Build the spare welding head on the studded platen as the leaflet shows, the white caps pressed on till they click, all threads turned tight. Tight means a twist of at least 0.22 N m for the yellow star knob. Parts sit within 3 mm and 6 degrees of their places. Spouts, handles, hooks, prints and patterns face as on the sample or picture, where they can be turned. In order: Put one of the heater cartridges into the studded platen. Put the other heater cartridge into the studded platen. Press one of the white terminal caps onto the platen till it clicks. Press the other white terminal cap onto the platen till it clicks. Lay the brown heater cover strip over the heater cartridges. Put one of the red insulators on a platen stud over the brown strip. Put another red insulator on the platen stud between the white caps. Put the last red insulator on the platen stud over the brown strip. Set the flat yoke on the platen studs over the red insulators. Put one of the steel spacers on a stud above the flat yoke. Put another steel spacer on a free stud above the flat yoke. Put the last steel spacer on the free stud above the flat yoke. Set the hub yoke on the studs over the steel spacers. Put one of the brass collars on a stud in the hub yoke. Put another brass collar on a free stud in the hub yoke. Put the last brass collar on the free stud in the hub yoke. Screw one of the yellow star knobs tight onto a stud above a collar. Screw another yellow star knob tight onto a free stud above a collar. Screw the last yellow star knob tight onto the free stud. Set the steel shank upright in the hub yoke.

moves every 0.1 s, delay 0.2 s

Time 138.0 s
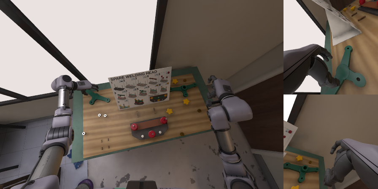C569 R594636315507594534519466592031t515515609i524578610m505543574r489540566l473538559e602639206 L400697332501600499412500452070t515496625i524410626m505411625r489460566l473463559e406633251 E500569

L500505500
hold
L500500500
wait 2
L500504499
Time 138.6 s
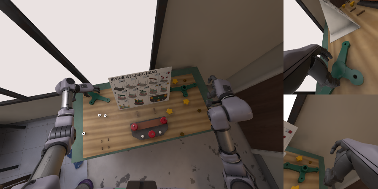C569 R594636315507594534519466592031t515515609i524578610m505543574r489540566l473538559e602639206 L400701332500600500412500452070t515496625i524410626m505411625r489460566l473463559e407633251 E500569

L501508497
L501513497
L501516497t500499500i500501500m500502500
L501513499t500496500i500504500m500505500
L501509500
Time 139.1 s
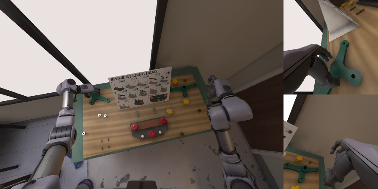C569 R594636315507594534519466592031t515515609i524578610m505543574r489540566l473538559e602639206 L401705330500600500412500452070t515496625i524410626m505411625r489460566l473463559e408633252 E500569

Lt500496500i500504500m500505500
Lt500496500i500504500m500505500
Lt500496500i500504500m500505500
Lt500496500i500504500m500505500
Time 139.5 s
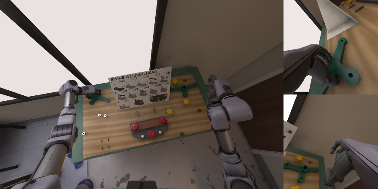C569 R594636315507594534519466592031t515515609i524578610m505543574r489540566l473538559e602639206 L401708331500600500412500452061t515492625i524415626m505417625r489460566l473463559e409632253 E500569

Lt500496500i500500499m500505500
Lt500501500i500499500m500505500
Lm500502500
Lt501486499i499508500m500506499r500500499l500500499
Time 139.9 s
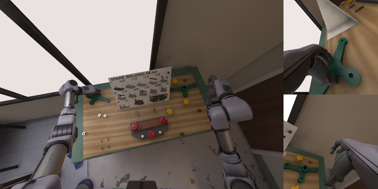C569 R594636315507594534519466592031t515515609i524578610m505543574r489540566l473538559e602639206 L401708330500600500412500452054t515489625i524417625m505422625r489460566l473463559e409632253 E500569

Lt502470494i499516498m500513496r500500497l500500497
Lt503459489i498521497m500519494
L500500500r500500497
L500500500t504460488i498523496m500521493r500500497l500500498
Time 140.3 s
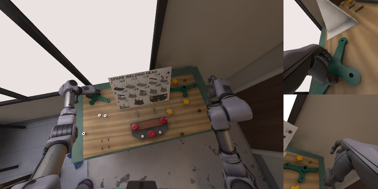C569 R594636315507594534519466592031t515515609i524578610m505543574r489540566l473538559e602639206 L401708330500600500412500452050t514486624i524419625m505424625r489460563l473462557e409632253 E500569

L500499500l500500498
L500493500r500500497l500500498
L501486498500499501500r500499497l500499498
L504475490501496501500
L508468479500493500500i498522496r500499497l500499498
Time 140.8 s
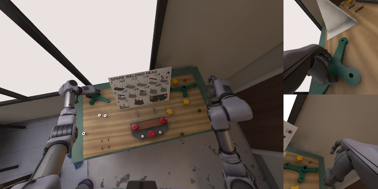C569 R594636315507594534519466592031t515515609i524578610m505543574r489540566l473538559e602639206 L401707330500600500412500452049t514486625i524419625m505425625r489460560l473462554e408634251 E500569

L514466468500489499500
L518464464500486499500
L522464462500485500500r500499499l500499499
L524464462500484500500
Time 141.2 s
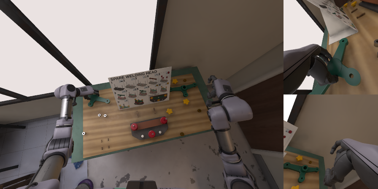C569 R594636315507594534519466592031t515515609i524578610m505543574r489540566l473538559e602639206 L405695321499600500419499441049t514486625i524419625m505425625r488459557l473461552e401640228 E500569

L526466464500483499500
L527464466500483498500
L528462472500484499500
L529460481500484499500
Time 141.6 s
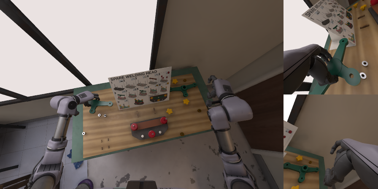C569 R594636315507594533519466592031t515515609i524578610m505543574r489540566l473538559e602639206 L415681305499600500435499424049t514486625i524419625m505425625r488458556l472460552e395639205 E500569

L529459496500485499500
L526461509500487499500
L518470517500492500500
L511480518500496500500
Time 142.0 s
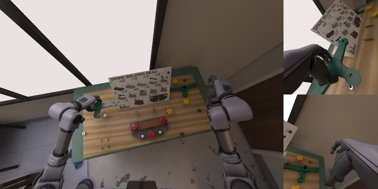C569 R594636314507594533519466592031t515515609i524578610m505543574r489540566l473538559e602639206 L426665298500600500453500412049t514486625i524419625m505425625r488458556l472460552e407645204 E500569

L504491512
hold
hold
L500498500t506460488r500499500l500499499
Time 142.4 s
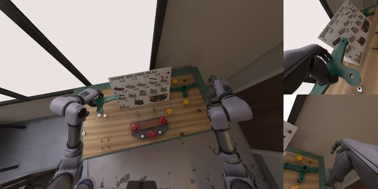C569 R594636315507594534519466592031t515515609i524578610m505543574r489540566l473538559e602639206 L430659304500600500458500409049t514486625i524419625m505425625r488458556l472460552e416649212 E500569

B500499500
B498495500
B495486500
B490475500
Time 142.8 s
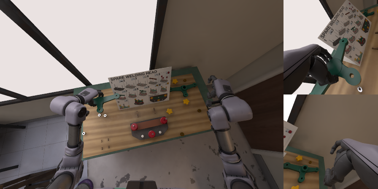C569 R594636315507594534519466592031t515515609i524578610m505543574r489540566l473538559e602639206 L430659304500600500458500409049t515486625i524419625m505425625r488457556l472460551e416649212 E500569

B485465500
L503500499 B481457500
B478449499
B475442499
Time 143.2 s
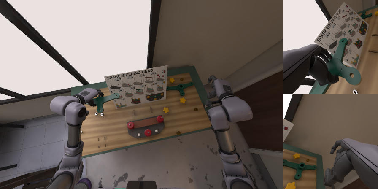C569 R605635313507594534518466592031t515515609i524578610m505543574r489540566l473538559e615638204 L440657302500600500459500409049t516486625i524419625m505425625r488457556l472460551e429647208 E500569

L502499500 B474438500
B473436500
B472434500
Lt503459488 B472434499
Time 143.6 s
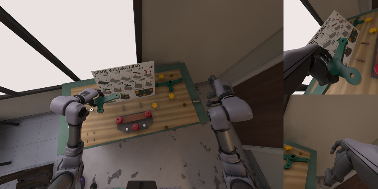C569 R602637309507594534519466592031t515515609i524578610m505543574r489540566l473538559e613640199 L438659298500600500458500409049t516486625i524419625m505425625r488457556l472460551e427650205 E500569

B473436500
B476443500
B478448500
B481456499
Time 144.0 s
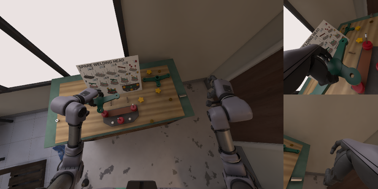C569 R602636310507594534518466592031t515515609i524578610m505543574r489540566l473538559e613639201 L438658299500600500459500409049t515486625i524419625m505425625r488457556l472460551e427648206 E500569

B484464499
B488473500
B493483500
hold
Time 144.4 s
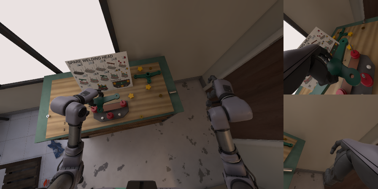C569 R601635312508594533519466592031t515515609i524578610m505543574r489540566l473538559e608638203 L437658302500600500457500409049t514486625i524419625m505425625r488457556l472460551e423648210 E500569

hold
hold
hold
hold
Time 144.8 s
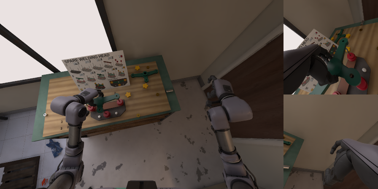C569 R593635312507594534518466592031t515515609i524578610m505543574r489540566l473538559e602638204 L429658301500600500459500409049t514486625i524419625m505425625r488457556l472460551e416648209 E500569

hold
hold
L500504500
L500510499
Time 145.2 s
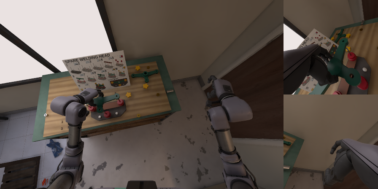C569 R598637311507594534518466592031t515515609i524578610m505543574r489540566l473538559e606640203 L434659300500600500459500409049t514486625i524419625m505425625r488457556l472460551e420649208 E500569

L499516499
L499518499500499500500
L500514500
L500509500
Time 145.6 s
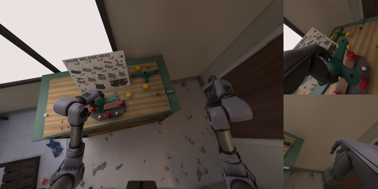C569 R598637311507594534518466592031t515515609i524578610m505543574r489540566l473538559e606640203 L434665299500600500459500409049t514486625i524419625m505425625r488457556l472460551e422650205 E500569

L500503501t505459487m500520494
hold
hold
hold
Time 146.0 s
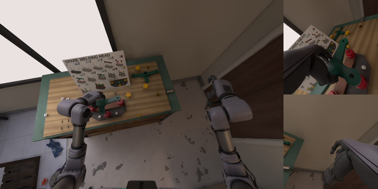C569 R598637311507594534518466592031t515515609i524578610m505543574r489540566l473538559e606640203 L434668299500600500459500409049t514486625i524419625m505425625r488457556l472460551e423650204 E500569

hold
hold
hold
L499498500
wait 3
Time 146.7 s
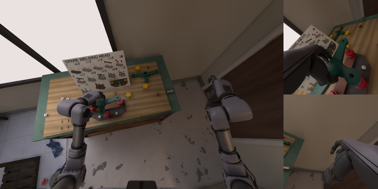C569 R598637311507594534518466592031t515515609i524578610m505543574r489540566l473538559e606640203 L434668299500600500459500409049t514486625i524419625m505425625r488457556l472460551e423650203 E500569

L499499501498499497500
L498499502497498495500
hold
hold
hold
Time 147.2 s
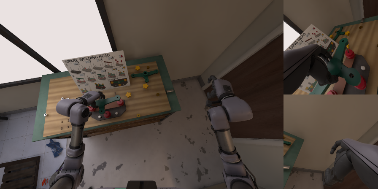C569 R598637311507594534518466592031t515515609i524578610m505543574r489540566l473538559e606640203 L433668300504600498461499408049t514486625i524419625m505425625r488457556l472460551e420649204 E500569

hold
L499500500
L500502500
L500503500
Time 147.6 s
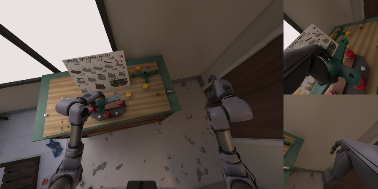C569 R598637311507594534518466592031t515515609i524578610m505543574r489540566l473538559e606640203 L433668300504600498461500408049t514486625i524419625m505425625r488457556l472460551e420649204 E500569

L500502501
L500502501
hold
L500500500t506460487m500520493
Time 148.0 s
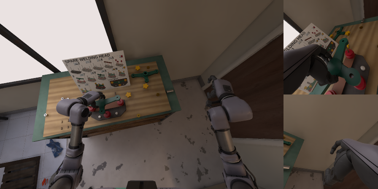C569 R598637311507594534518466592031t515515609i524578610m505543574r489540566l473538559e606640203 L433670300504600498461500408049t514486625i524419625m505425625r488457556l472460551e420649204 E500569

hold
hold
hold
L500502500
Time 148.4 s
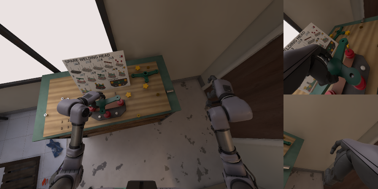C569 R598637311507594534518466592031t515515609i524578610m505543574r489540566l473538559e606640203 L433670300504600498461500408049t516486624i524419625m505425625r488457556l472460551e420649203 E500569

L500506500
L500507500500501499500
L499506501
L499503501
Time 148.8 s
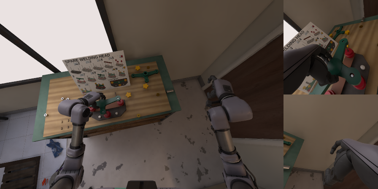C569 R598637311507594534518466592031t515515609i524578610m505543574r489540566l473538559e606640203 L433673299505600498460500408049t516486624i524419625m505425625r488457556l472460551e421650203 E500569

hold
hold
hold
L499499500
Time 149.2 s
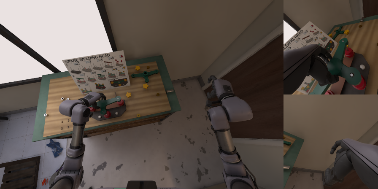C569 R598637311507594534518466592031t515515609i524578610m505543574r489540566l473538559e606640203 L433674300505600498460500408049t516486624i524419625m505425625r488457556l472460551e421650202 E500569

L499500500
L500502500t503460488
L500504500
L500504500
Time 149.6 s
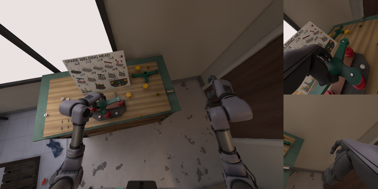C569 R598637311507594534518466592031t515515609i524578610m505543574r489540566l473538559e606640203 L433675300505600498460500408048t516485624i524419625m505426625r488457556l472460551e421649202 E500569

L500502500
hold
L500502500
Lt502460488m500518494
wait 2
L500498500
L500495500
L500495500
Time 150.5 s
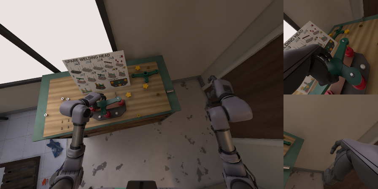C569 R598637311507594534518466592031t515515609i524578610m505543574r489540566l473538559e606640203 L433675300505600498460500408048t516485624i524419625m505426625r488457556l472460551e421650202 E500569

Lt501460488
hold
hold
L499497500500500499500
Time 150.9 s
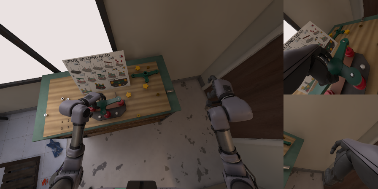C569 R598637311507594534518466592031t515515609i524578610m505543574r489540566l473538559e606640203 L433674300505600498461500408048t516485624i524419625m505426625r488457556l472460551e421649202 E500569

L499497500501499497500
hold
hold
hold
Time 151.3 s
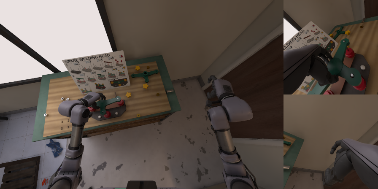C569 R598637311507594534518466592031t515515609i524578610m505543574r489540566l473538559e606640203 L433674300507600499462502408048t515485624i524419625m505426625r488457556l472460551e419649201 E500569

hold
L499499500499500499500
hold
L499498500500500499500
L499498500500500499500
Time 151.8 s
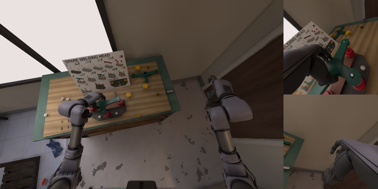C569 R598637311507594534518466592031t515515609i524578610m505543574r489540566l473538559e606640203 L433674300508600498462501407048t515485624i524419625m505426625r488457556l472460551e418649201 E500569

hold
hold
L500498500500500500500
L500498500500499500500
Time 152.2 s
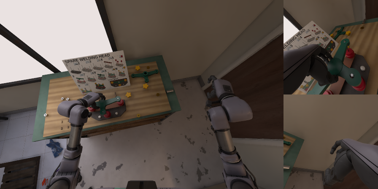C569 R598637311507594534518466592031t515515609i524578610m505543574r489540566l473538559e606640203 L433674300509600498463502407048t515485624i524419625m505426625r488457556l472460551e417648201 E500569

hold
hold
L499501500
L499502500
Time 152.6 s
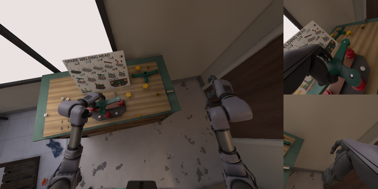C569 R598637311507594534518466592031t515515609i524578610m505543574r489540566l473538559e606640203 L433674299509600498464502407048t514485624i524419625m505426625r488457556l472460551e418649201 E500569

L500503500
L500503500
L500503500
hold
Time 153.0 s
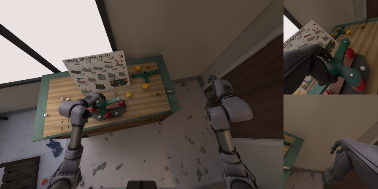C569 R598637311507594534518466592031t515515609i524578610m505543574r489540566l473538559e606640203 L433675299509600498464502407048t514485624i524419625m505426625r488457556l472460551e419649200 E500569

L499500500
hold
hold
hold
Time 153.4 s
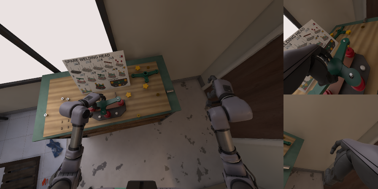C569 R598637311507594534518466592031t515515609i524578610m505543574r489540566l473538559e606640203 L433676299509600498464502407048t514485624i524419625m505426625r488457556l472460551e419649200 E500569

hold
L500496500
L500492500
L500490500
L499491500
L499494500
